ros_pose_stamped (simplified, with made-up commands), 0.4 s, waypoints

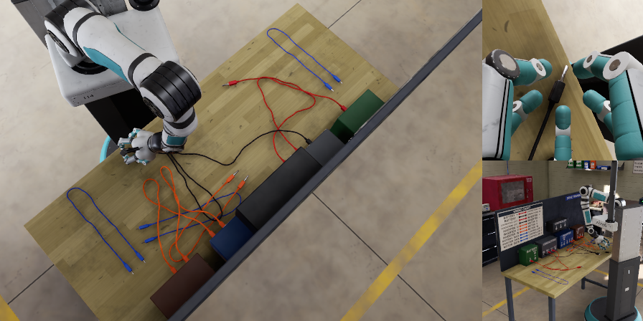R 210 -26 68, -38 -60 -71, -69 69 -21, 45, tips 0 -31 146, 29 -9 146, 18 25 146, -17 25 146, -29 -9 146. Base. Camera 759 124 1351, -27 15 -95, 37 93 4
pose: {position: {x: 0.2104, y: -0.0260, z: 0.0683}, orientation: {x: 0.315, y: -0.869, z: 0.233, w: 0.303}}
gripper: {position: 0.0451}
thumb: {thumb_x: 0.0000, thumb_y: -0.0306, thumb_z: 0.1464}
index: {index_x: 0.0289, index_y: -0.0095, index_z: 0.1464}
middle: {middle_x: 0.0181, middle_y: 0.0247, middle_z: 0.1464}
ring: {ring_x: -0.0175, ring_y: 0.0249, ring_z: 0.1463}
little: {little_x: -0.0291, little_y: -0.0095, little_z: 0.1463}
base: {forward: 0.0000, left: 0.0000, turn_left: 0.000}

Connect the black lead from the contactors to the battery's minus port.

pose: {position: {x: 0.2096, y: -0.0288, z: 0.0623}, orientation: {x: 0.295, y: -0.877, z: 0.224, w: 0.306}}
gripper: {position: 0.0454}
thumb: {thumb_x: 0.0000, thumb_y: -0.0305, thumb_z: 0.1468}
index: {index_x: 0.0291, index_y: -0.0095, index_z: 0.1465}
middle: {middle_x: 0.0183, middle_y: 0.0249, middle_z: 0.1465}
ring: {ring_x: -0.0174, ring_y: 0.0246, ring_z: 0.1461}
little: {little_x: -0.0291, little_y: -0.0103, little_z: 0.1458}
base: {forward: 0.0001, left: 0.0000, turn_left: 0.000}
